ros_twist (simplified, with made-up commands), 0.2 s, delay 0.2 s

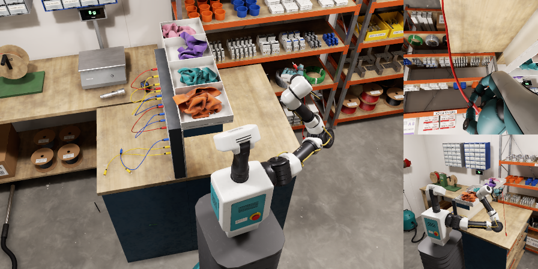R 406 -460 604, 77 -62 17, 45 33 -83, 1, tips 16 35 106, 18 58 108, 6 45 62, -10 43 56, -22 42 51. Base. Camera -789 384 1691, 65 -20 -73, -33 -94 -3

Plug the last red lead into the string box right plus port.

twist: {linear: {x: 0.000, y: 0.000, z: 0.000}, angular: {x: 0.00, y: 0.00, z: 0.00}}
gripper: {position: 0.000}
thumb: {thumb_x: 0.000, thumb_y: 0.000, thumb_z: 0.000}
index: {index_x: 0.000, index_y: 0.000, index_z: 0.000}
middle: {middle_x: 0.000, middle_y: 0.000, middle_z: 0.000}
ring: {ring_x: 0.000, ring_y: 0.000, ring_z: 0.000}
little: {little_x: 0.000, little_y: 0.000, little_z: 0.000}
cmd_vel: {linear: {x: 0.000, y: 0.000}, angular: {z: 0.00}}
